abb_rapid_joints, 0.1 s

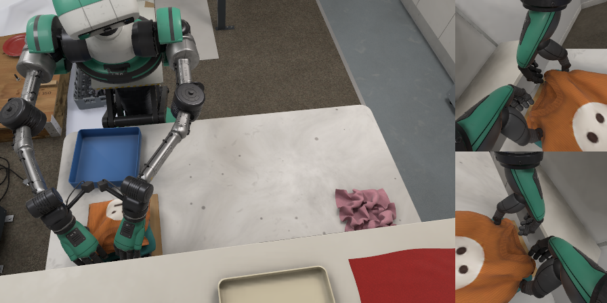R joints 102 11 -69 40 77 -67 -11, 757 -59 102, -7 -6 -100, 80 60 -9, 52, tips 15 13 124, 21 80 125, 4 80 125, -12 81 122, -28 83 110. L joints 103 9 -74 41 74 -66 1, 752 48 100, -9 6 -99, -86 49 11, 52, tips 14 -13 125, 21 -80 126, 4 -80 125, -13 -81 122, -28 -83 109. Torso joints 124. Base. Camera 1092 262 1093, -53 8 -85, 13 99 2
T_ROB_R: MoveAbsJ [101.6,11.1,-68.8,39.8,76.9,-66.7,-11.3], vmax, fine, tool0;
T_ROB_R: g_MoveTo 52.1;
T_ROB_R: Set_thumb [14.6,13.1,124.3];
T_ROB_R: Set_index [21.1,80.1,125.4];
T_ROB_R: Set_middle [3.7,80.3,125.2];
T_ROB_R: Set_ring [-12.4,80.7,121.7];
T_ROB_R: Set_little [-27.5,82.8,109.5];
T_ROB_L: MoveAbsJ [103.5,8.6,-74.4,41.3,74.4,-66.4,1.5], vmax, fine, tool0;
T_ROB_L: g_MoveTo 51.9;
T_ROB_L: Set_thumb [14.4,-13.1,124.7];
T_ROB_L: Set_index [21.1,-80.1,125.5];
T_ROB_L: Set_middle [3.9,-80.0,125.3];
T_ROB_L: Set_ring [-12.6,-80.5,121.6];
T_ROB_L: Set_little [-27.7,-82.7,109.0];
Set_torso [123.8];
Set_base [0.0,0.0,0.0];

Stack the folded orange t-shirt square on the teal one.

T_ROB_R: MoveAbsJ [101.9,10.0,-68.4,37.7,77.5,-67.1,-12.8], vmax, fine, tool0;
T_ROB_R: g_MoveTo 51.9;
T_ROB_R: Set_thumb [14.7,13.6,124.3];
T_ROB_R: Set_index [21.0,79.9,125.4];
T_ROB_R: Set_middle [3.7,79.7,125.2];
T_ROB_R: Set_little [-27.4,82.5,109.4];
T_ROB_L: MoveAbsJ [103.5,8.7,-74.4,41.4,74.4,-66.4,1.5], vmax, fine, tool0;
T_ROB_L: g_MoveTo 52.0;
T_ROB_L: Set_thumb [14.6,-13.1,124.8];
T_ROB_L: Set_middle [4.0,-79.7,125.3];
T_ROB_L: Set_ring [-12.6,-80.7,121.6];
T_ROB_L: Set_little [-27.6,-81.9,109.2];
